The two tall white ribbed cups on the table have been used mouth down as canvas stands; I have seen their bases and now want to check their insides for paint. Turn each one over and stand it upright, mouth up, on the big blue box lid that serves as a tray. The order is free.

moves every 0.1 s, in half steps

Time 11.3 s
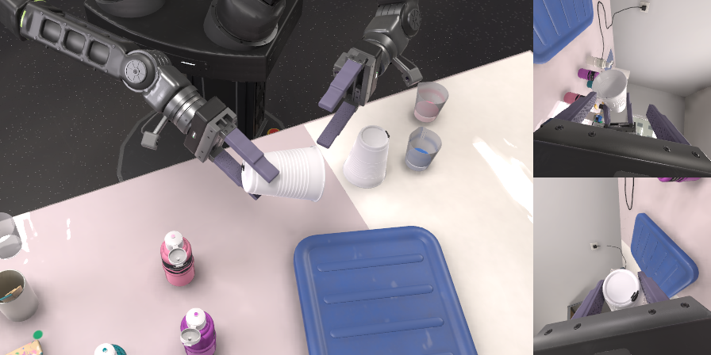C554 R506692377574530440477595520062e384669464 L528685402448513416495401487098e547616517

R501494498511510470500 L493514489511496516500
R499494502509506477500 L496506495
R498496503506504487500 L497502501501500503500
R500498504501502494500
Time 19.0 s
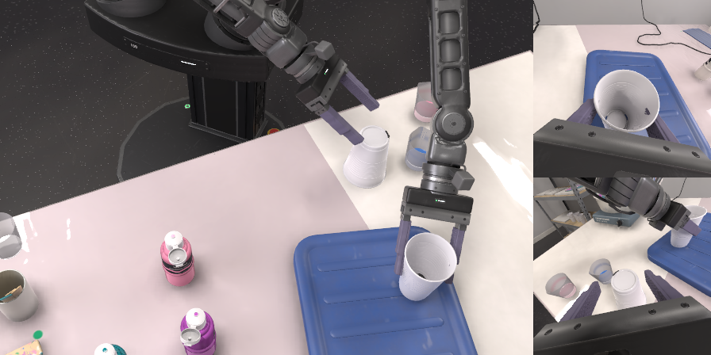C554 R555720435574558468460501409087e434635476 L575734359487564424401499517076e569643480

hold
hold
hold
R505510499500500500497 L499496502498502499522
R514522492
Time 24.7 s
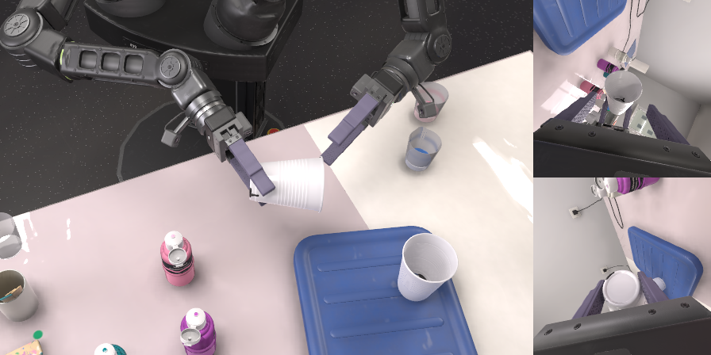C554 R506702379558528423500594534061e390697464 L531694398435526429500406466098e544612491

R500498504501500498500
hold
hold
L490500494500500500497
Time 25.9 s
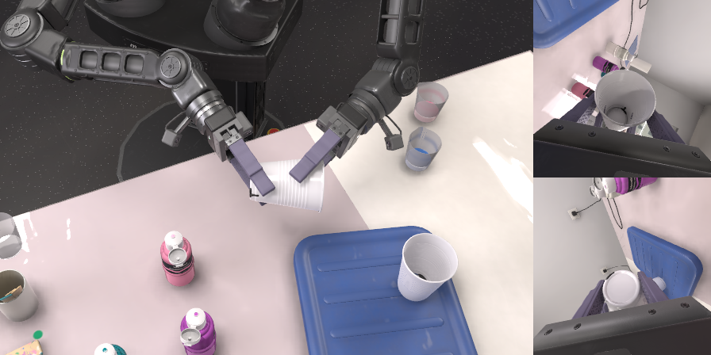C554 R506702379558528423500594534061e390697464 L515700383434526429500406466088e556621490

L491502492
L497498498500498500497
hold
L498498503501500498497
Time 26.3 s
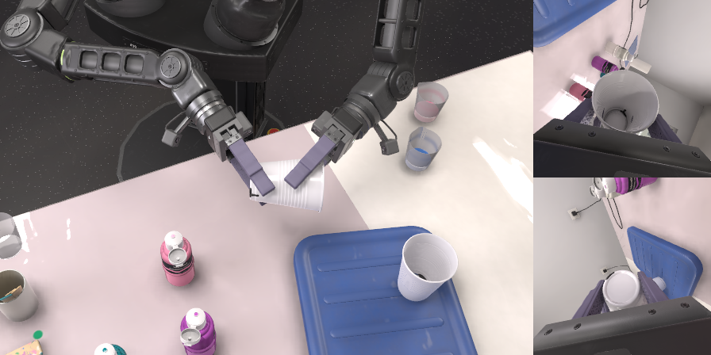C554 R506702379558528423500594534061e390697464 L514700381435526429500406466082e557623489

hold
L499496502500500500497
hold
hold
hold
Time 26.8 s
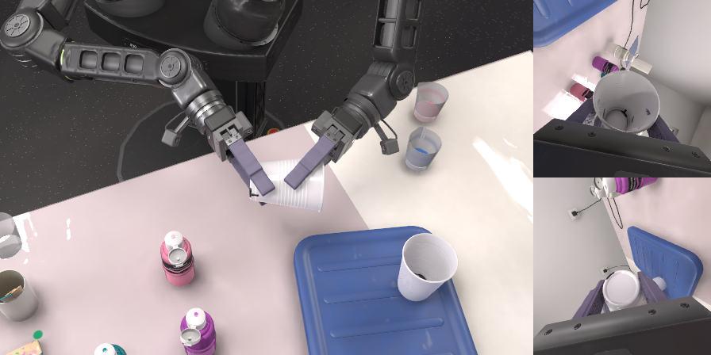C554 R506701379558528423500594534061e390697464 L514701381435527429500406465077e556622489

R499500502500500500516
hold
hold
hold
hold
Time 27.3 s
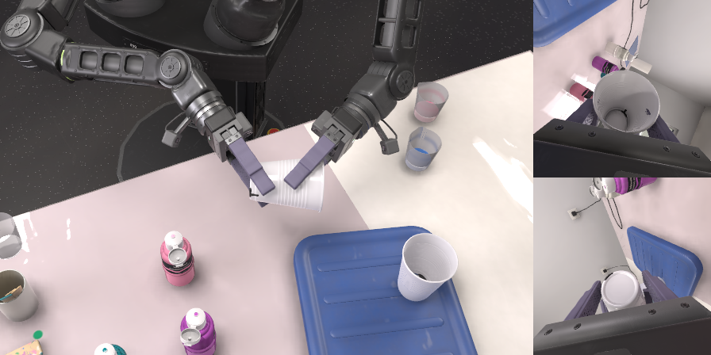C554 R506702379558528423500594535077e390697464 L514700381435526429500406465077e556622489

hold
R497496505500500500533
R493492515
R489488526 L501498503499500497500
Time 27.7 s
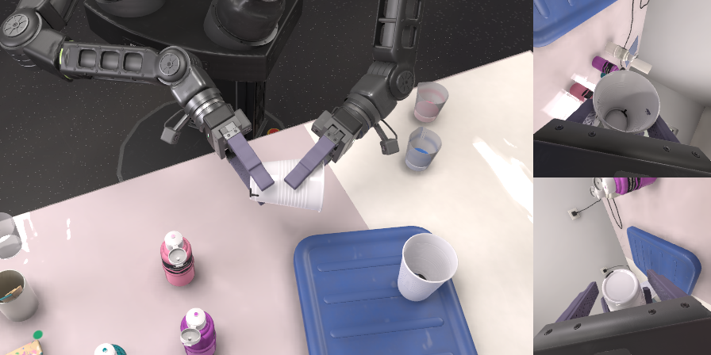C554 R505701381558528424500594535099e389697464 L514700381435527429500406465077e556622489

R479484543 L504500500497502489500
R470478557 L510502499495504478500
R467476562 L515502495494506471500
R469476563e461492514 L521502492493506465500
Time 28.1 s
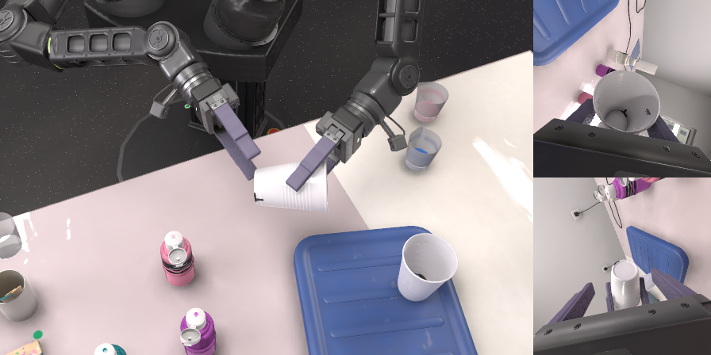C554 R500697391558528423500594534110e382698467 L516701380437534430485406468077e553619489

R471476560 L522502490494506464500
R473480552 L524500491494506464500
R481486535 L524500491493506465500
R490492520 L525502489491506464500
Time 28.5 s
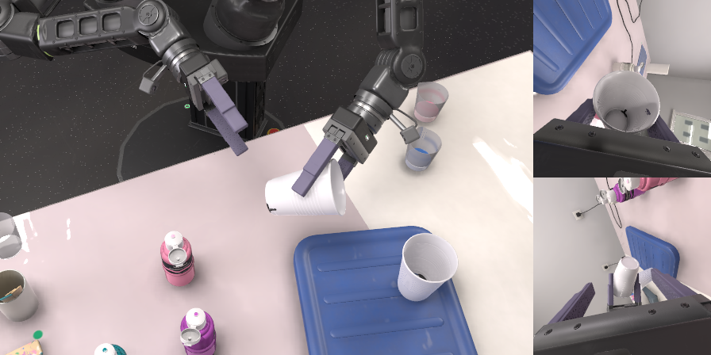C554 R494693402558528423501594535110e375697470 L522702377446548431455414475077e545614487

L525502489492506463500
L524502491494506464500
L527502490493506465500
L528500489493506465500
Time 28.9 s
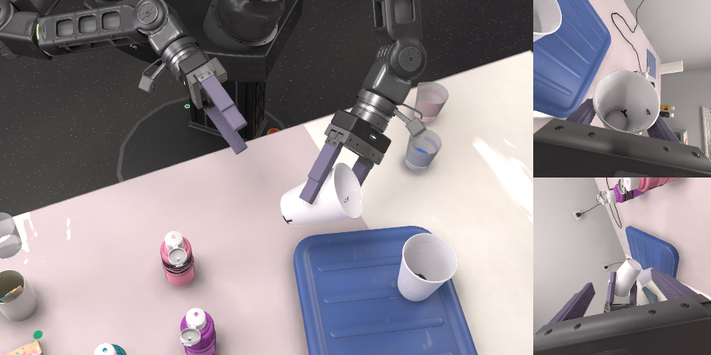C554 R494693402558528423500594535110e375697470 L528703375457558430432428482077e540611486

L527500490494506464500
L524504491494506464500
L525514489491506464500
L527526490491506464500
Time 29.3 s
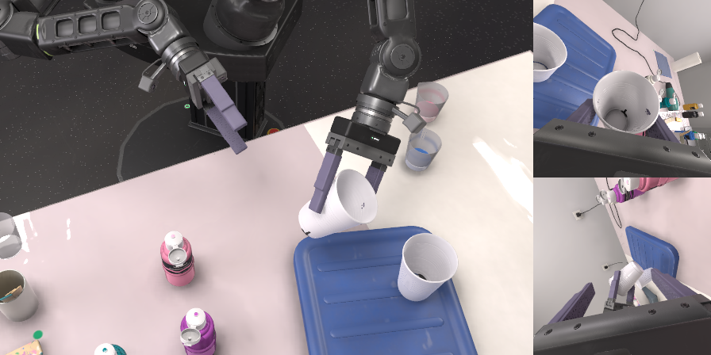C554 R494693402558528424500594535110e375696470 L534706372471564429414449490077e537610485

L527538490494506464500e539520500
L522546490494506464500
L519552493493506465500
L518554497493504465500
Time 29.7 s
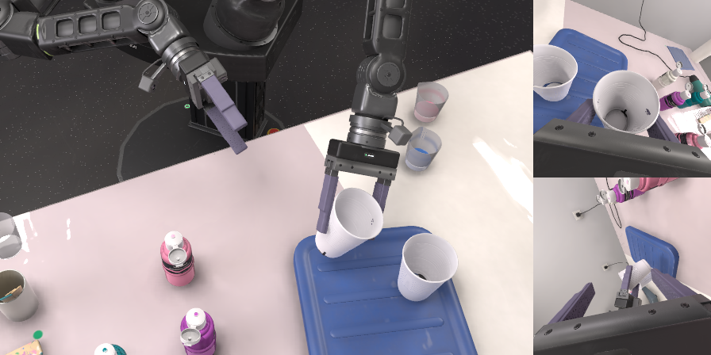C554 R494693402558528424500594535110e375696470 L539717369485566427404474496077e550618486

L514552499494504464500
L510548499493506465500
L505542499493504473500
L504536500495502481500
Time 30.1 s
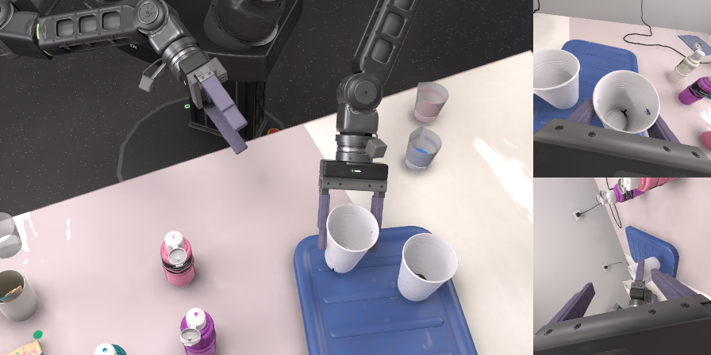C554 R494693402558528424500594535110e375696470 L541728369498565424400497500077e567636487

L501530503497502489500
L500524504
L499516502
L499512502
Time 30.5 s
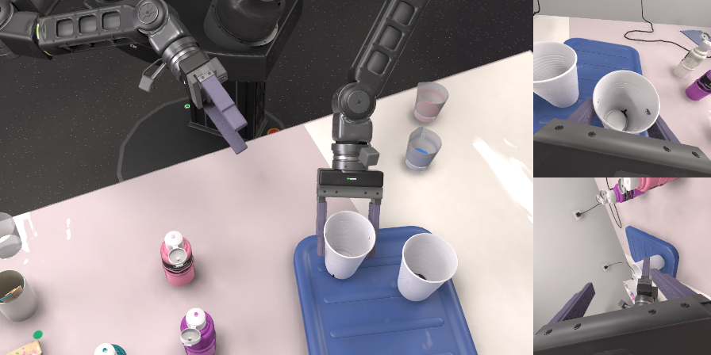C554 R494693402558528424500594535110e375696470 L542733369499565424400500501077e571643486

L499508502
hold
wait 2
L498498503500500500515
hold
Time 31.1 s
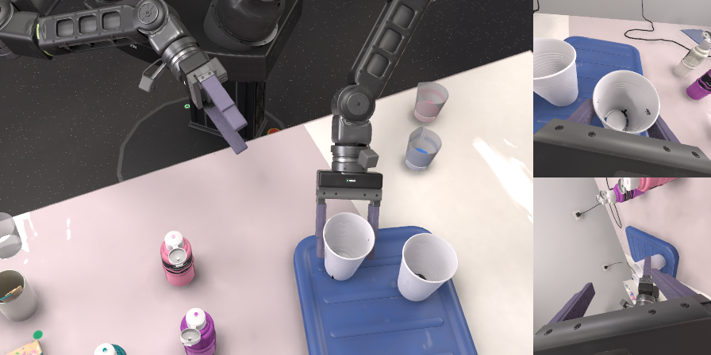C554 R494693402558528424500594535110e375696470 L541734369499565424400500501077e572645486

hold
hold
hold
hold
